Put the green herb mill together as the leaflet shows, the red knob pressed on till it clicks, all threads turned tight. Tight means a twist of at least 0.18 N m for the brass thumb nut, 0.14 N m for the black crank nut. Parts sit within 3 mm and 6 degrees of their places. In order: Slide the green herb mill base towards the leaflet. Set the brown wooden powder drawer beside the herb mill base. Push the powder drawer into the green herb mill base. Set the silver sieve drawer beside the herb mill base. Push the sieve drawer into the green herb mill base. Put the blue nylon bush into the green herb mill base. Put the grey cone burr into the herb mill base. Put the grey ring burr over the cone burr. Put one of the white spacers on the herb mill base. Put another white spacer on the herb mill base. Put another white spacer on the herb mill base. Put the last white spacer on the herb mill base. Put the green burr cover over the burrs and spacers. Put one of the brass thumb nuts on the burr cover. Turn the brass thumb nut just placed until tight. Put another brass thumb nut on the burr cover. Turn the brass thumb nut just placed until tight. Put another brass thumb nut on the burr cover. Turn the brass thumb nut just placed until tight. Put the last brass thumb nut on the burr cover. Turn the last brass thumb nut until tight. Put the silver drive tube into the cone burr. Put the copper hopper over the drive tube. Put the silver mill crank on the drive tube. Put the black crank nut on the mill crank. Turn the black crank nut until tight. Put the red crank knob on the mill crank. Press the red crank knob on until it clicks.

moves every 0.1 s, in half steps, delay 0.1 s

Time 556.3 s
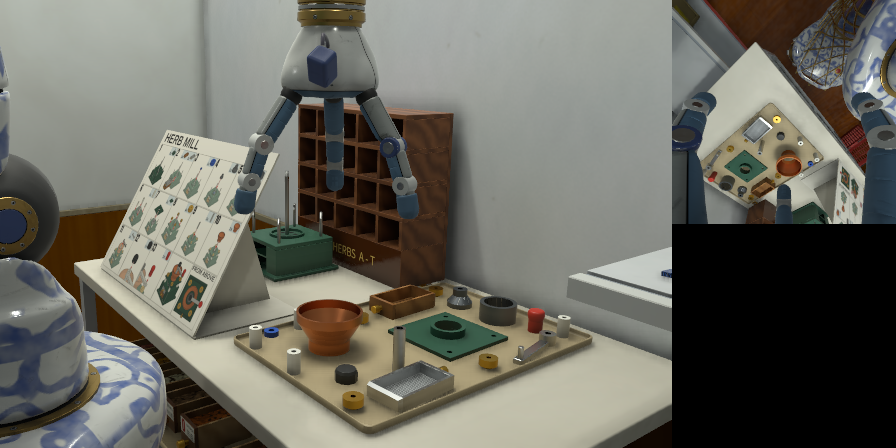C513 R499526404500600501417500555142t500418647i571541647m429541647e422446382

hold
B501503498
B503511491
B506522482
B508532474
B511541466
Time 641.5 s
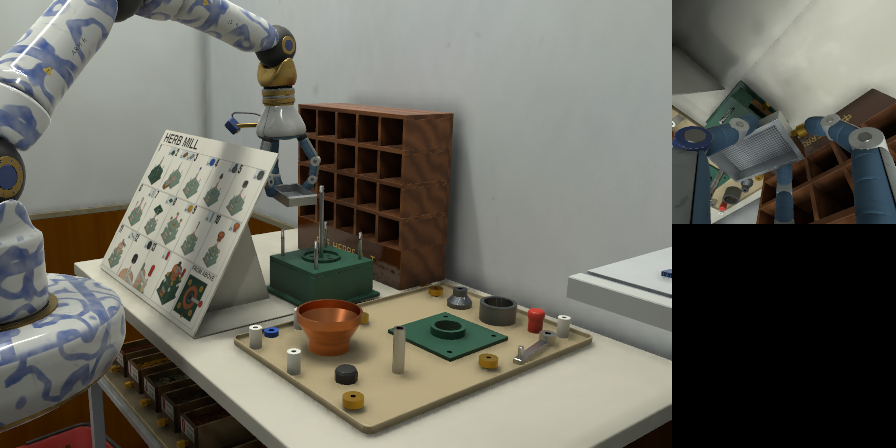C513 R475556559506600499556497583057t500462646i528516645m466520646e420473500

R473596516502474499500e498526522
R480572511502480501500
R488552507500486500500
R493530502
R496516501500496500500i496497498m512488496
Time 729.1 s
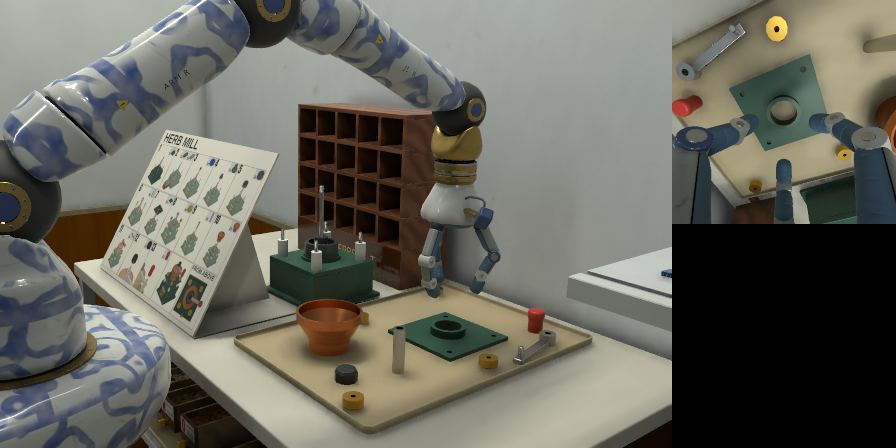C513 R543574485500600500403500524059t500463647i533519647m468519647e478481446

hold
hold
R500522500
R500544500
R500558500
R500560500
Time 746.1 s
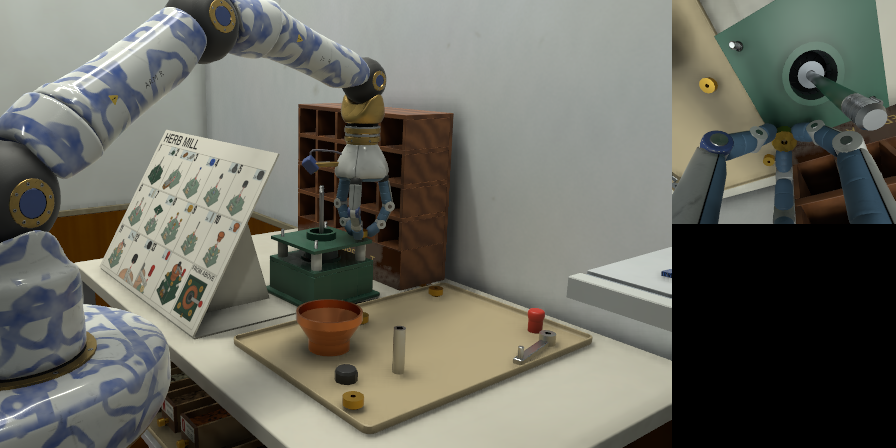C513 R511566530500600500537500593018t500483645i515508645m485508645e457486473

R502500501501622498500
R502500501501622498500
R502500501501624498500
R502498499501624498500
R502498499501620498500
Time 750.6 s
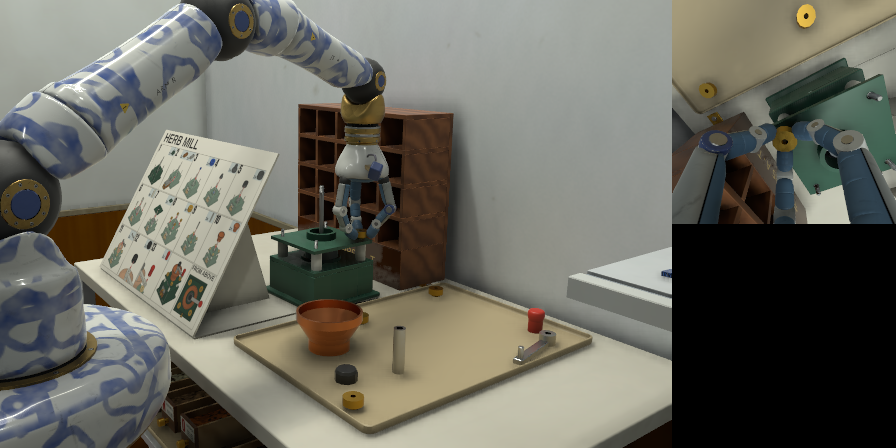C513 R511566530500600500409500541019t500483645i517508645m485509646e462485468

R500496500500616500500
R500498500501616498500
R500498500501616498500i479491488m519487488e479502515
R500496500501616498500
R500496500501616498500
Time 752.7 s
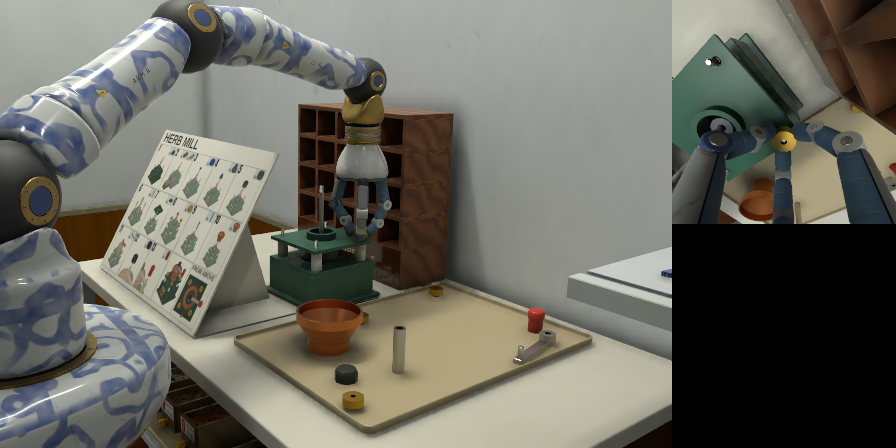C513 R511567530500600500587500452020t500482646i515509646m484508646e451489478

R500496500500476500500t500499500i501500500m499500500
R501496498500454500500t500499500i502501500m499501500
R501494498501428502500t500498500m499501499
R501494498501402504500t500499500
R500492500501388504500
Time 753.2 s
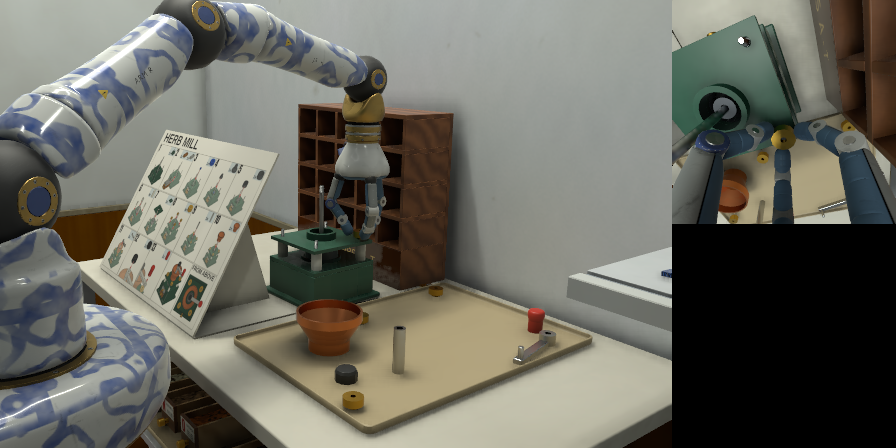C513 R511566530499600500600501491025t500479646i517511646m481509646e452488477

R500492500503386505500i501500500m499501500e517500490
R502494501503384505500
R500498500503384503500t500499500i502501500m499502500
R501498498504382501500
R500498500504384501500t500498501m500501501
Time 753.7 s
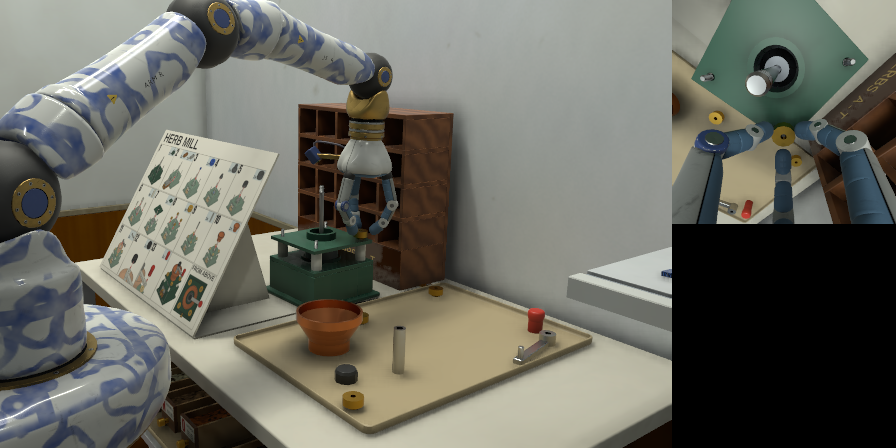C513 R511564530496600501558502581028t500479646i519511646m480511646e457487474

R500500500502384501500
R500502500502384501500
R500500500504384499500
R500498500504384501500
R500498500504384501500
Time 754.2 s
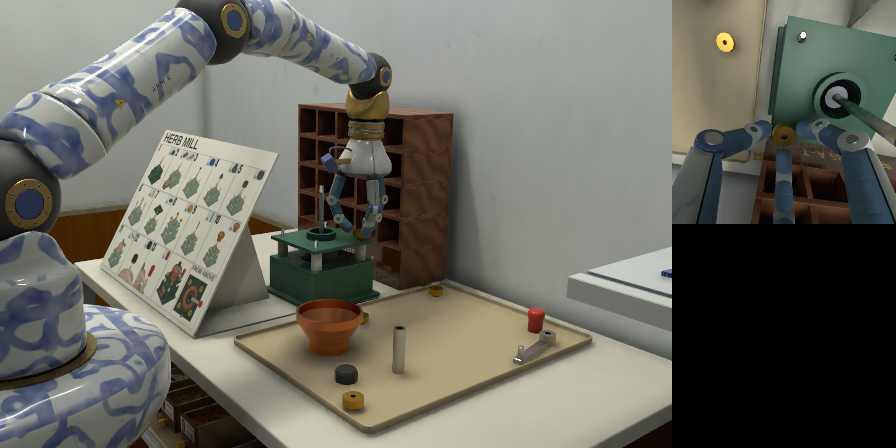C513 R511564530497600500459498591030t500477647i520511646m480511647e461486470

R500500500504384501500
R500502500504384499500e508496492
R500504500502384499500
R498506499501382496500
R500510500501384496500
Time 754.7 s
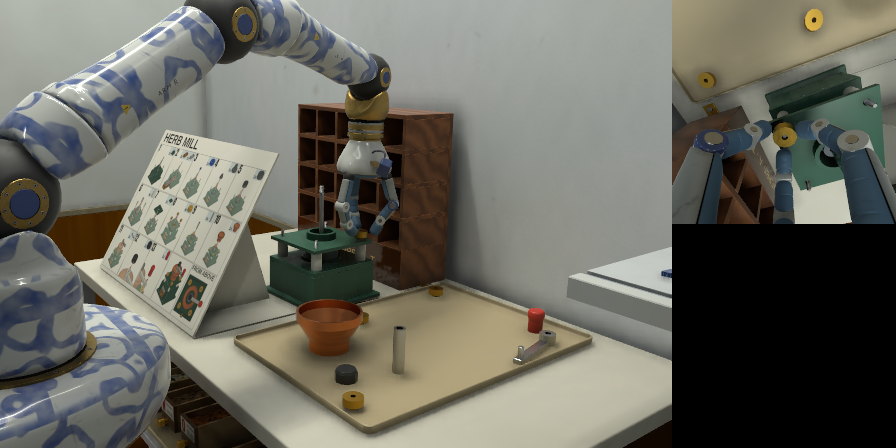C513 R511565530497600500401497510030t500477647i520511646m480511647e464486467

R500508500501408496500
R500504500501454498500
hold
hold
R500500500500506500500t500504500i499499501m503498500
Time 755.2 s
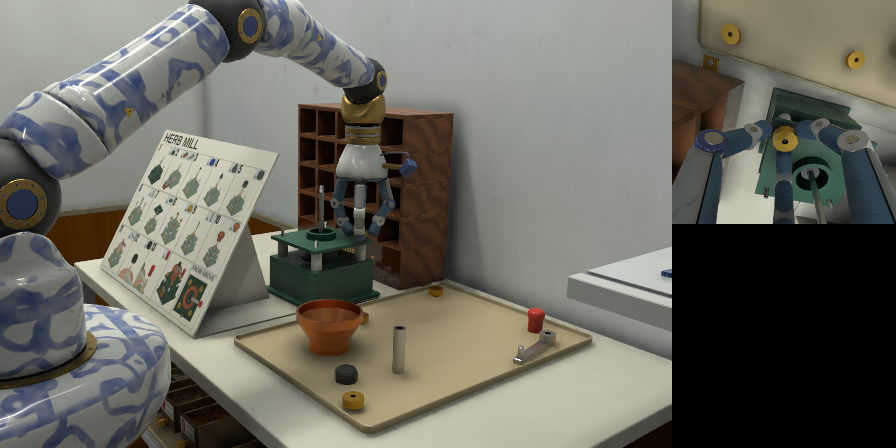C513 R511566530500600500409500459030t500477647i520511646m480511647e465485466

R500498500500516500500t500506500i497498501m505497500
R500498500500540500500i496498501
R500500500500566500500t500502499i498499499m503499499
R498500499501590498500t500506497i491496495m509494495
R498500499501606498500t500510495i486493492m514491492
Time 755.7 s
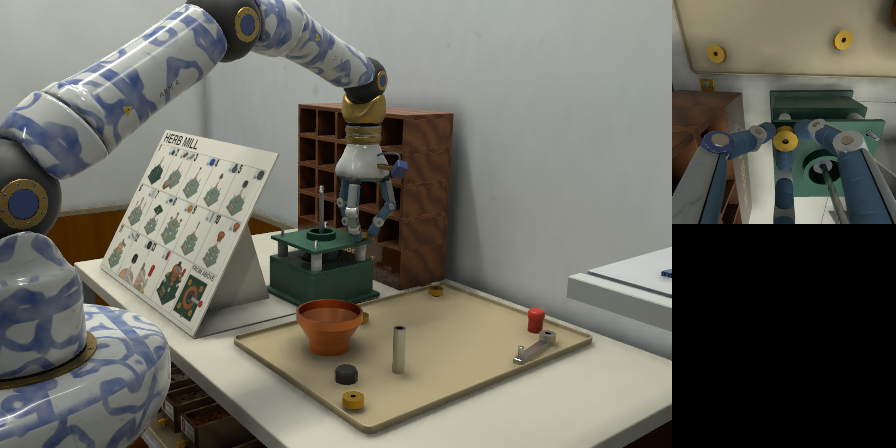C513 R511566530500600500400500493023t500482647i518510647m484510647e465485466

R501498498501612498500t500513494i483491491m516489491
R500498500500614500500t500516492i480490489m519488488
R500498500500616500500t500516491i479489487m520487486e481504518
R500498500500616500500m520487487
R498498499501616498500m519487487
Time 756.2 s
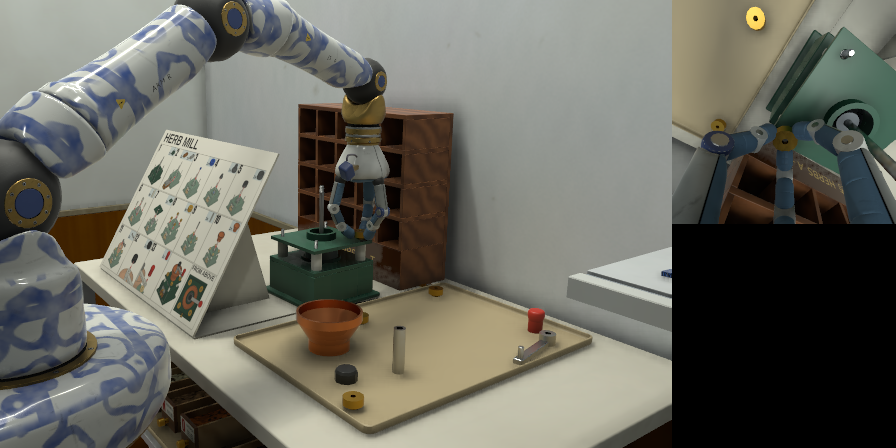C513 R511567530500600500442500581019t500483646i517508646m486509646e460485470

R498498499501616498500i479490488
R500496500501614498500
R500496500500614500500
R500496500501616498500
R500498500501616498500
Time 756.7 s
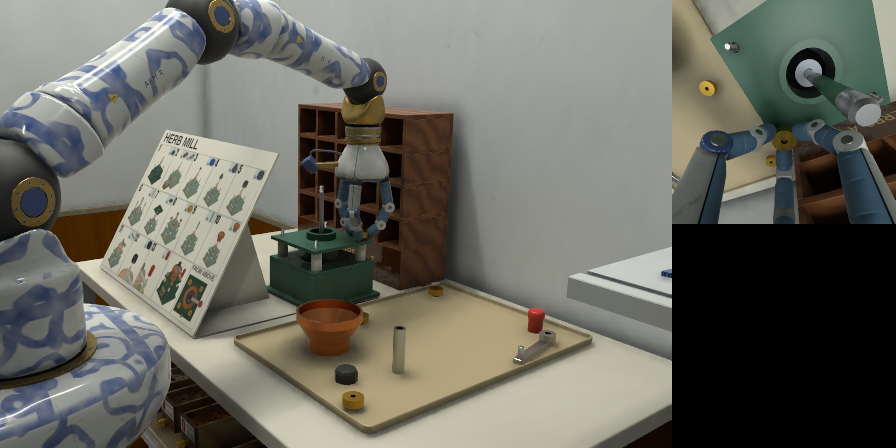C513 R511567530500600499540501592019t500482646i517508646m486509646e457486473

R500498500501616498500
R500496500502614499500e484506514
R500496500502614499500
R499496502501616498500
R499496502500616500500
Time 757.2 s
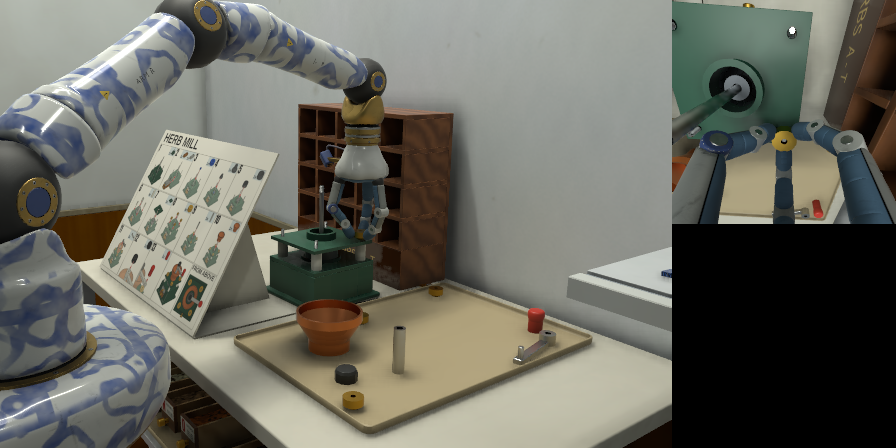C513 R511567530500600500599500512019t500482646i516508645m485508646e452487476

R500496500501608498500
R500496500501570498500
hold
R500496500500504500500t500514493i483492491m517488489
Rt500516492i482491489m519487488
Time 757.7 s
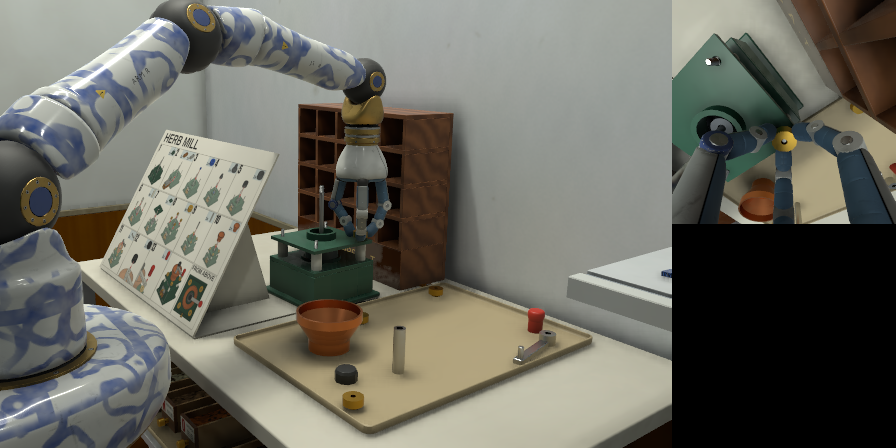C513 R511567530500600500587500451019t500483646i516509645m485508646e450489478

Rt500513494i485492492m515490491
R502496501500494500500t500504498i495497497m506497497
R502496501500484500500t500499500i501500500m500501500
R500496500500464500500t500499500m500501500
R501496498501440502500t500499500i502501500m500501500
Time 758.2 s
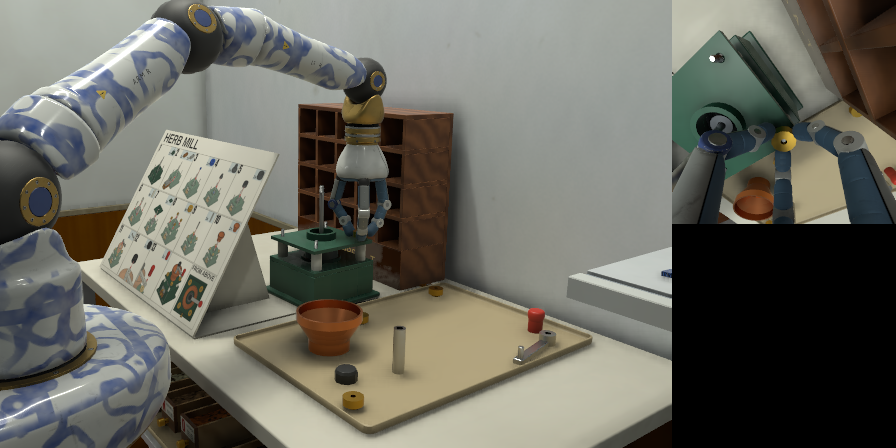C513 R511566530500600500591500459023t500481646i517510646m482509647e451489478

R501494498501414504500t500499500m500501500e510498492
R502492499501396504500m500501499
R500494500501386504500t500500499
R501494498503384505500
R500496500503384503500
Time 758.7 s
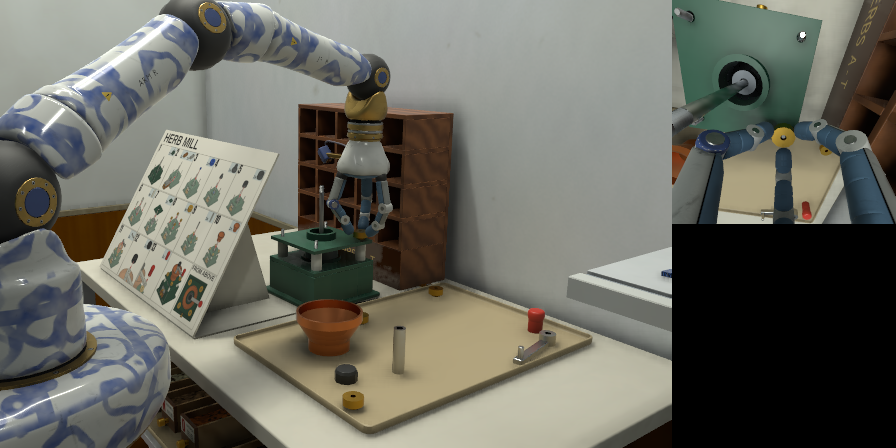C513 R511565530497600500591502541025t500479646i518510646m482510646e454488476

R500496500504384501500t500499500i501500500m499501500
R500498500504384501500t500498501i501501501
R500500500504384501500i501501501m499501501
R500500500504384501500
R500500500502384501500i501500500
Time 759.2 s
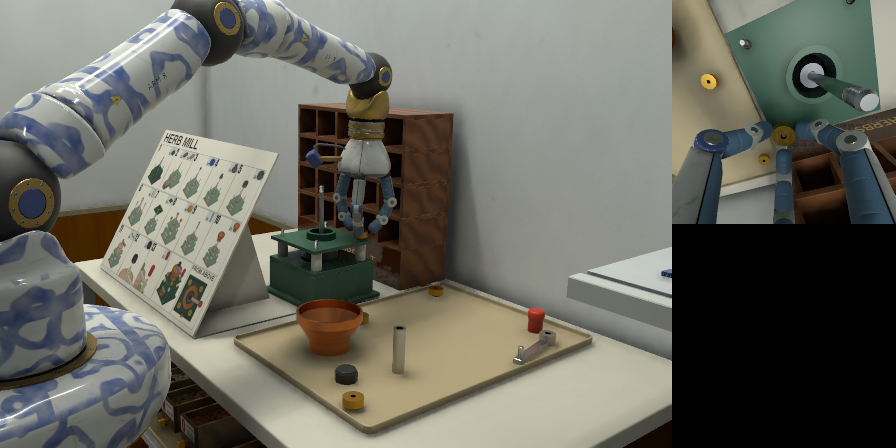C513 R511564530496600501510500599028t500478646i519511647m481511646e458487472

R500500500504384499500
R500500500504384501500t500499500e506498491
R501498498504384501500
R498500499502382501500
R500502500502382499500
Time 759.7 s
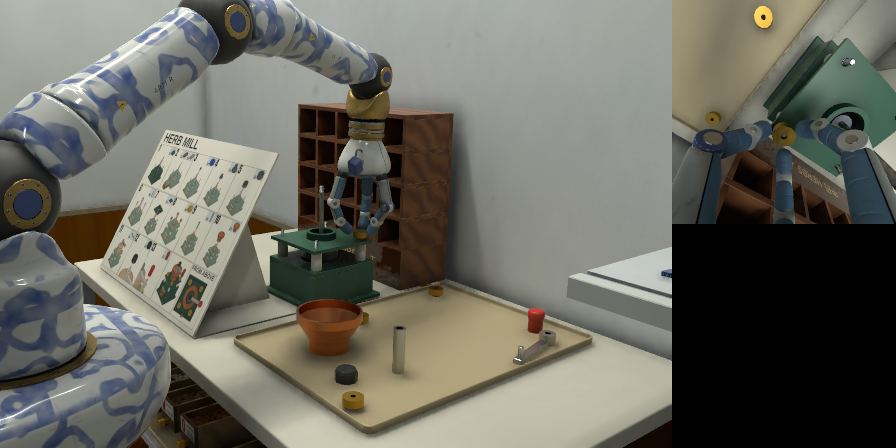C513 R511564530496600500419497558030t500477646i520511647m480511647e462486469

R500506500503384497500
R500508500503384497500
R500508500501390496500
R500506500501430496500
R498502499501474498500
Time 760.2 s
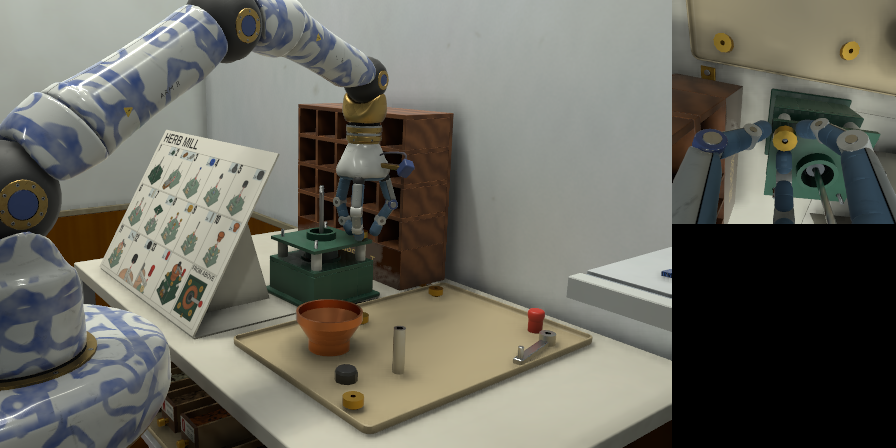C513 R511566530499600500407500463030t500477646i520511647m480511647e465485466

R498500499500496500500
R500500500
hold
R500498500500502500500t500502500i498499500m503498500
R500498500500506500500t500504500i496498500m505497500
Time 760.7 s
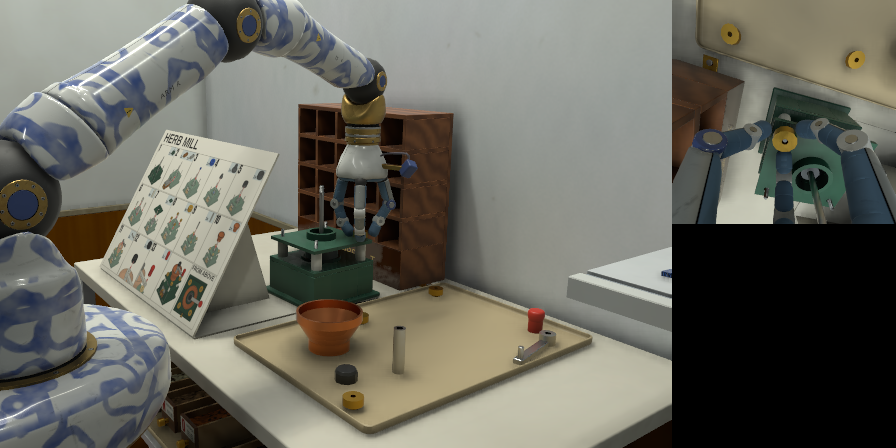C513 R511566530500600500409500459030t500477646i520511647m481511647e465485466

R500500500500516500500t500504500i496498500
R501500498500540500500t500504500i496498500m501499499
R501500498501564498500t500503499i495497498m506496497
R500500500501590498500t500509496i486493493m515491492
R500500500500606500500t500515492i479489487m523486486
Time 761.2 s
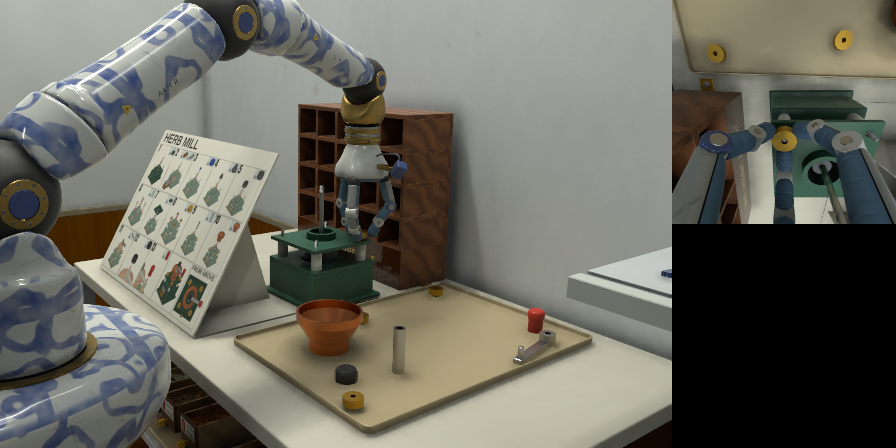C513 R511566530500600500400500492022t500481646i517509647m484510647e464485466

R500500500500614500500t500516491i478489486m523486485
R500498500500616500500t500515492e479502517
R500498500501616498500m521486486
R500498500501616498500
R501498498500614500500i478490487
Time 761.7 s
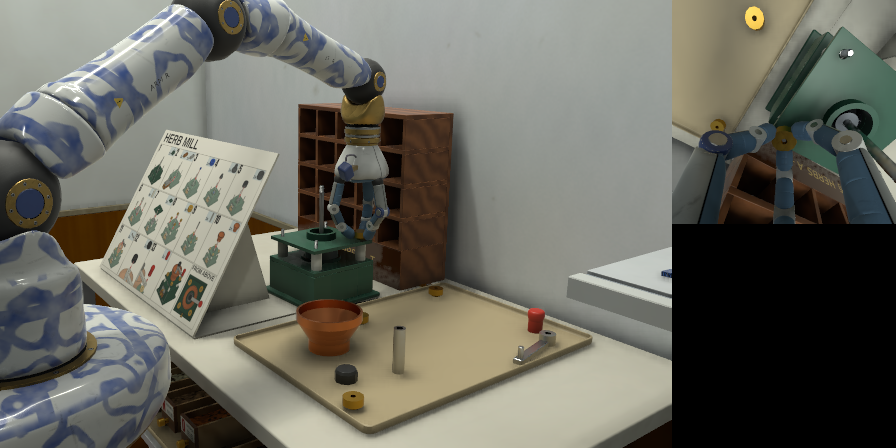C513 R511567530500600500442500581019t500482645i516508646m485509646e460485470

R501498498500616500500
R500498500501614498500
R500498500501616498500
R500498500500616500500
R500498500500616500500
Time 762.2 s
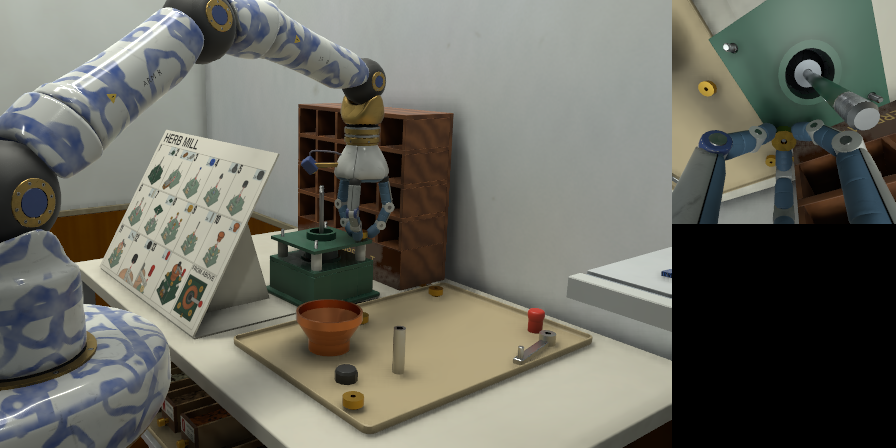C513 R511567530500600500541500591019t500482645i516508646m485509646e456486473

R501498498501614498500
R501498498501616498500e479506515
R500498500501616498500
R500498500501616498500
R498498499501614498500
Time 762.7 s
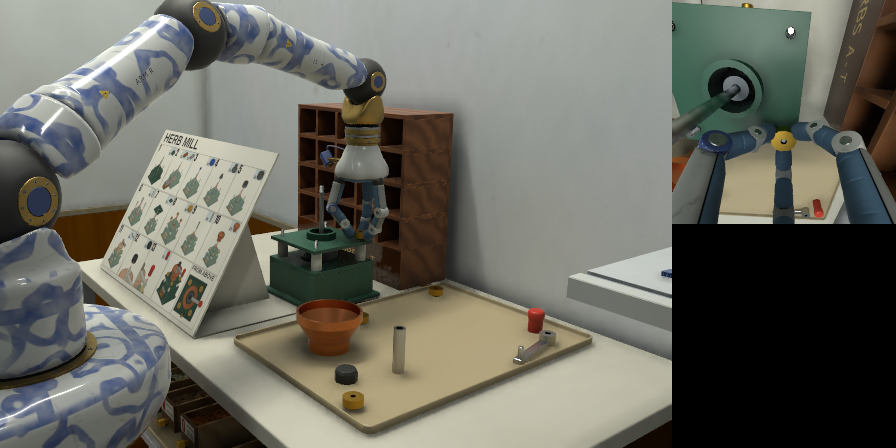C513 R511567530500600500599500512019t500482646i516508646m485508646e452488477

R498498499500608500500
R500496500500570500500
hold
R500498500501504498500
hold
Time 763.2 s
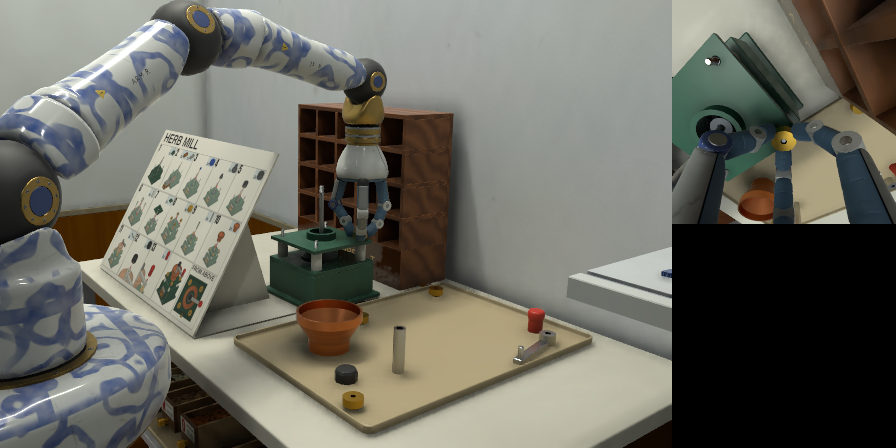C513 R511567530500600499588500452019t500482645i515508646m485508646e450490479

Ri480490488
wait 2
R500496500502496501500t500508496i489495494m512493494
R500496500502486501500t500499500i499500500m501500500
R500496500499464502500i501500500m499500500
R501496498499440502500t500499500i502500500m499501500
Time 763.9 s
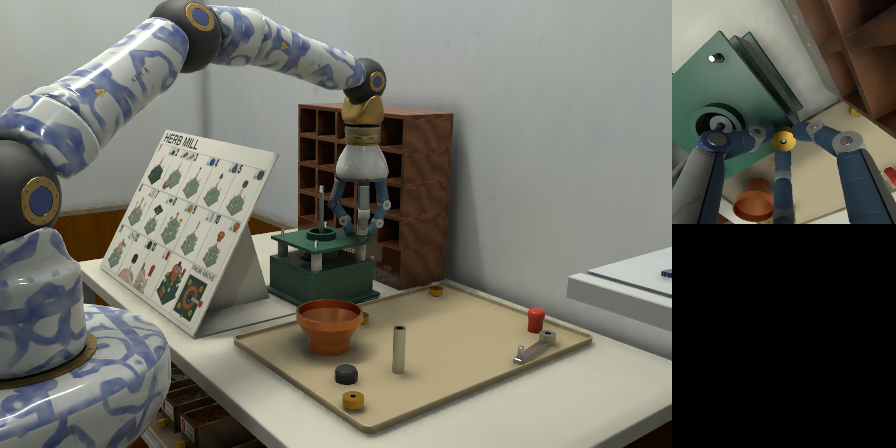C513 R511567530500600500591500458022t500481646i516509646m483508647e450489479

R501494498501414502500t500498499i502500499
R501492498501396504500t500499499m500501499
R500492500501386504500t500499500e517500490
R500494500503384505500t500501500e515500490
R500494500503384503500t500500501i501501501m498502500
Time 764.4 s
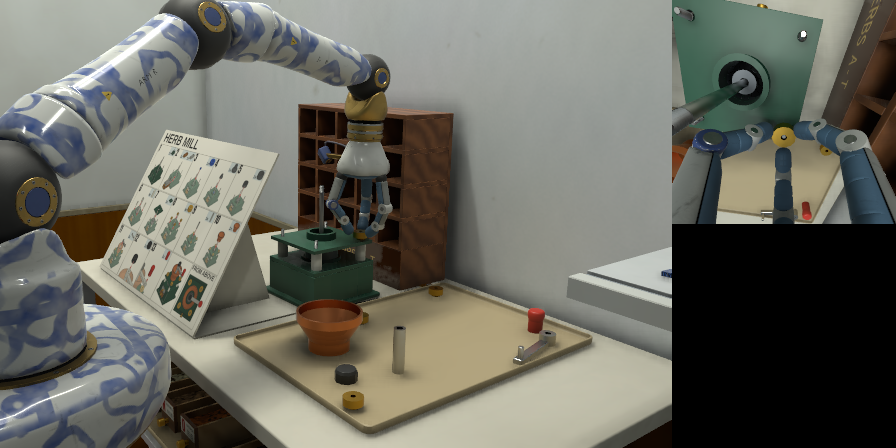C513 R511565530497600500591502541025t500479645i518510645m482509646e454488476

R501496498504384501500t500499501
R500500500504384501500i501501501
R500500500502384501500i501501500
R502500501502384501500t500499500
R500500500504384501500
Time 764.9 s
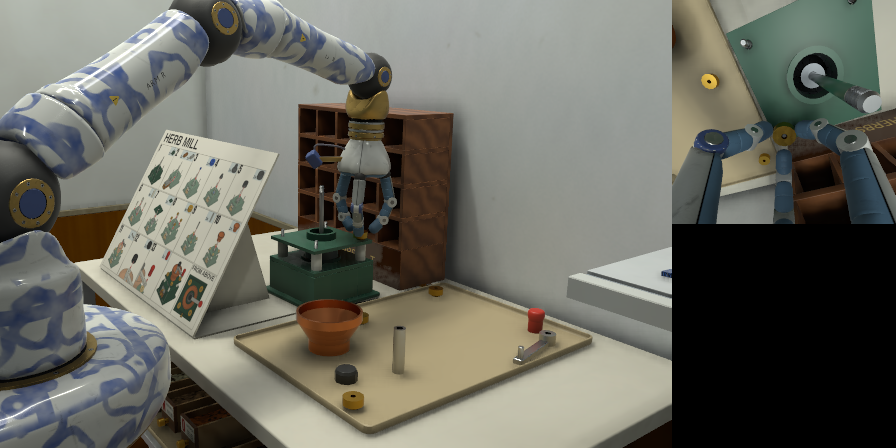C513 R511564530497600500510500600029t500478646i520511646m480511646e458487472

R500500500504384501500
R500500500504384501500
R500498500504382501500e508498492
R500500500504384499500
R498502499502384499500
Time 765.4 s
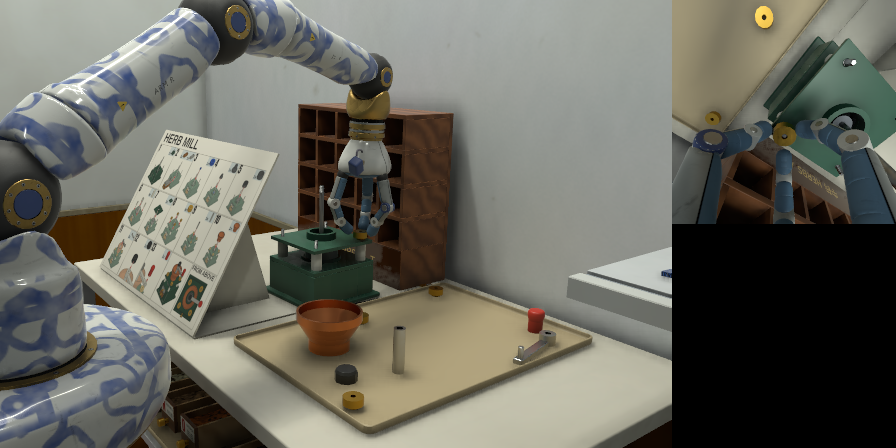C513 R511564530496600500419497558029t500477646i520511646m480511646e462486469

R498506499503384497500
R500508500501382496500
R500508500501390496500
R500506500501432498500
R501502498501472498500
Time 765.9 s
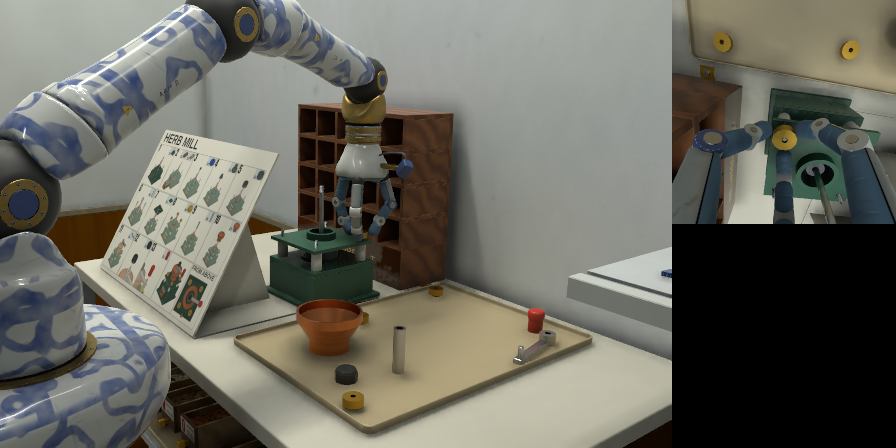C513 R511566530499600500407499463029t500477646i520511646m480511646e464485467

hold
hold
R500500500t500502500i498499500m502499500
Rt500504500i496498500m504498500
hold
Rt500504500i496498500m504498500
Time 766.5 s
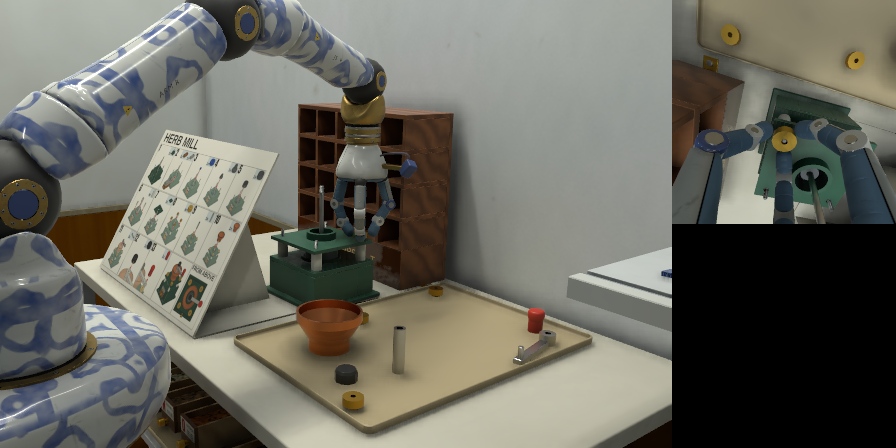C513 R511566530500600500409500458026t500479646i518510646m482511646e465485466

Rt500504498i494497497m507496497
Rt500511494i485492491m515491491
Rt500517490i477487485m523487484
Rt500517491m523487484
R500498500500506500500m523487485
R500498500500534500500i477488485
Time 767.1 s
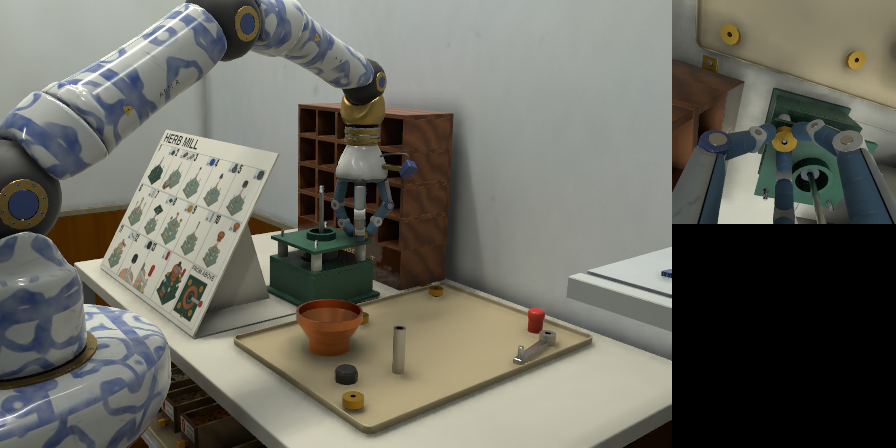C513 R511567530500600500409500458020t500483645i516508645m484509645e465485466

R500498500500566500500t500517491i476488485m523486485
R501498498500594500500
R501498498501608498500t500518490i474488483m524485483
R500498500501616498500
R500498500501616498500
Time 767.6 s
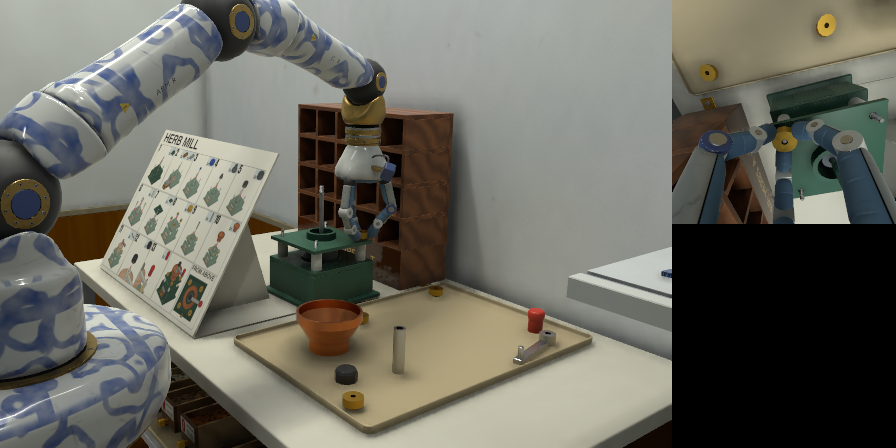C513 R511567530500600500402500519019t500483645i516507645m484509645e462485468

R500498500500616500500i474489484e479504517
R500498500500616500500
R500498500501618498500
R500498500501616498500
R500498500501616498500
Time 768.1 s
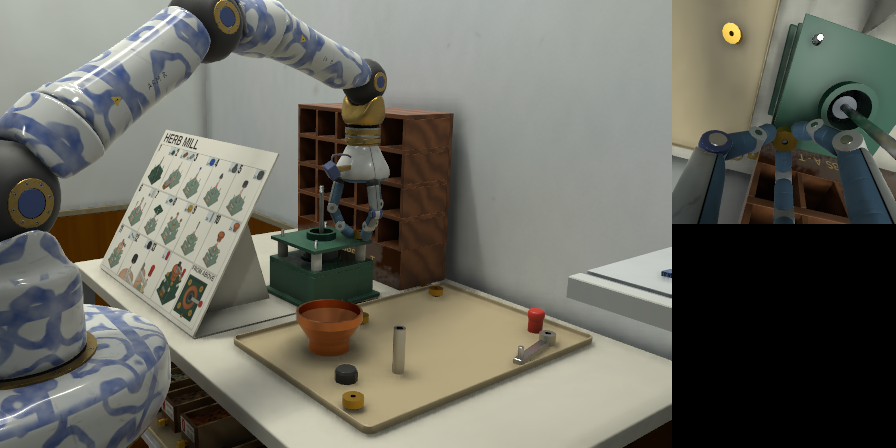C513 R511567530500600500468500595019t500483645i516508645m484508645e458485472

R500498500501618498500
R500498500501618498500m525487484
R500498500500616500500
R500498500500616500500
R500498500501616498500e481508516
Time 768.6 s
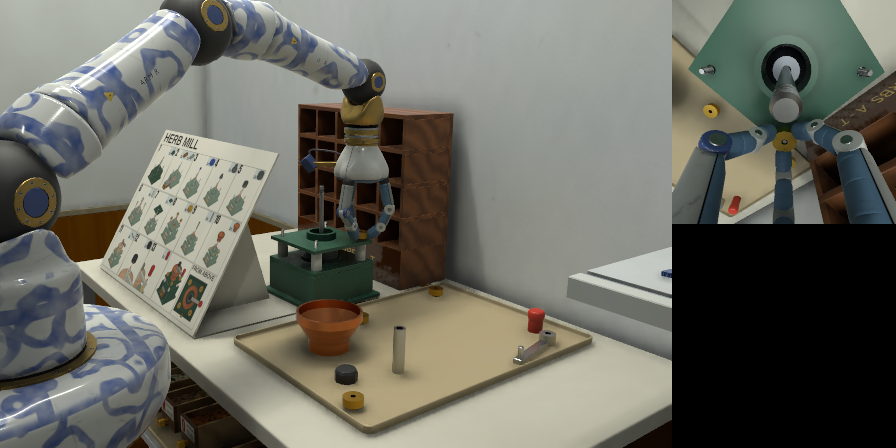C513 R511567530500600500566500575019t500483645i516508645m484509645e454487475

R501498498501616498500i474490484
R501498498501616498500
R501498498501616498500t500517491i473492484
R501496498501610498500
R501496498500572500500
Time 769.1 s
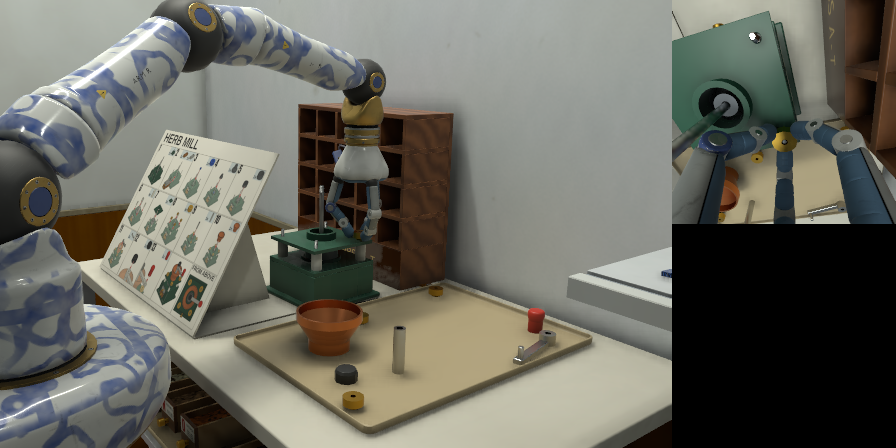C513 R511567530500600500598500481019t500483645i517507645m485510645e450489478

R501498498500528500500i472492483m524484483
Rt500515493i474494486m520485486
Rt500516492i473493485m521484485
Rt500513493i480492488m518487488
R501498498500494500500t500505498i494496497m507496497
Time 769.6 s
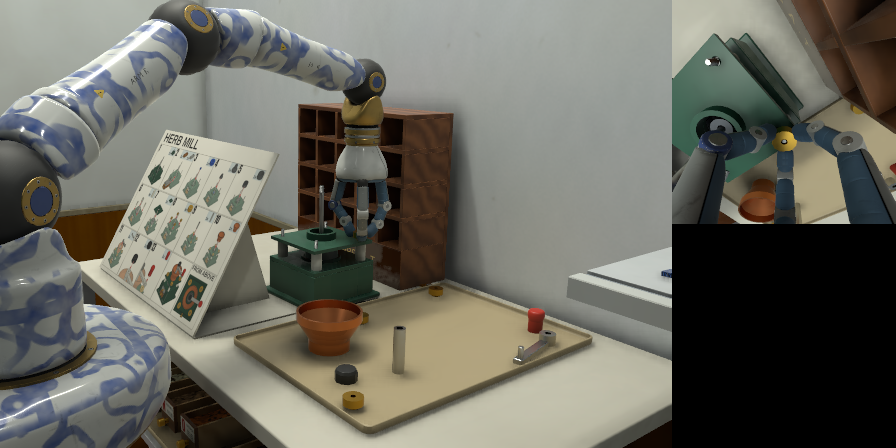C513 R511567530500600500587500452019t500483645i515510645m485510645e450489479

R501496498500486500500t500500499i502498500m500501500
R501496498500464500500t500499500i502499500m499501500
R500496500499440502500
R500494500501414504500e512498493
R500492500501396504500t500501499
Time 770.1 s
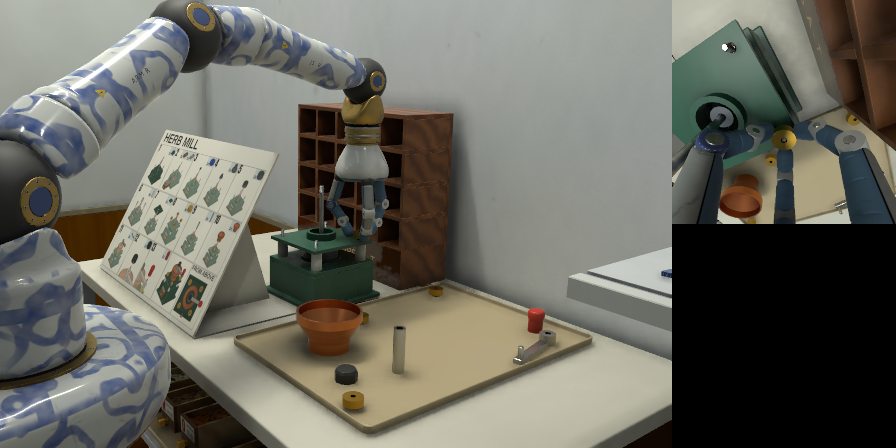C513 R511566530500600500597500475024t500480646i518510646m484511646e451489478

R500492500503386505500
R500492500503382505500t500501499
R502496499503384503500t500501500
R500498500504384501500t500499501i501501500m498501500
R500498500504384501500t500497502i502502501m497501501
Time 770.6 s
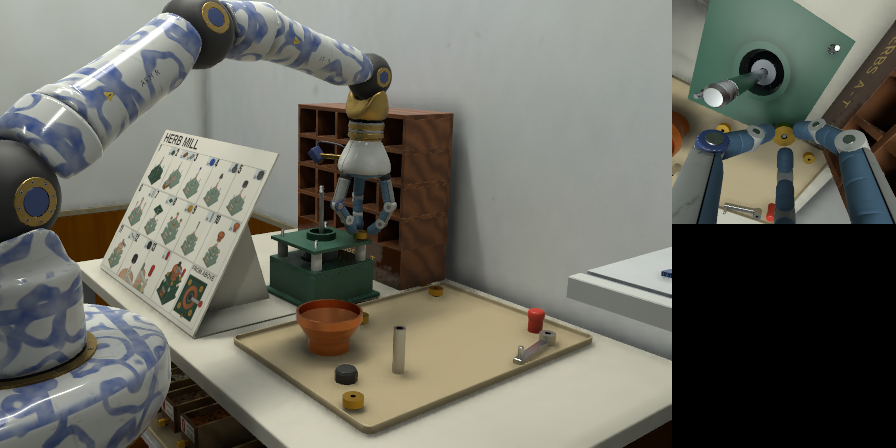C513 R511565530497600500574502567023t500481645i518509646m484511646e455487475

R500498500502384501500
R500500500502382501500t500497501m498500501e510500492
R500500500504382501500i501501500
R500500500504384501500
R500500500504386501500
